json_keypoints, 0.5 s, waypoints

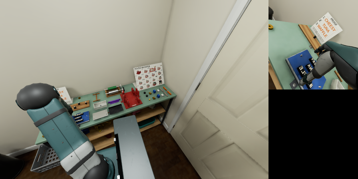R 345 -473 84, 0 0 -100, 49 -87 0, 72, tips 15 -12 123, 15 106 124, 6 44 74. Base. Head -105 41. Camera -84 92 797, -20 -73 -66, -97 26 0
{"arm": {"points": [344.5, -472.3, 204.0, 322.0, -432.7, 83.9, 367.5, -512.5, 84.2], "thumb": [15.2, -12.2, 122.6], "index": [15.4, 105.6, 123.8], "middle": [6.0, 43.8, 74.3]}, "base": [0.0, 0.0, 0.000], "head": [-1.835, 0.721]}

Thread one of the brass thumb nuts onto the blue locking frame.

{"arm": {"points": [346.0, -473.1, 203.7, 323.0, -433.4, 83.7, 368.5, -513.0, 83.7], "thumb": [15.1, -12.3, 122.5], "index": [15.0, 106.2, 123.8], "middle": [6.0, 43.8, 74.1]}, "base": [129.4, -0.2, -0.003]}
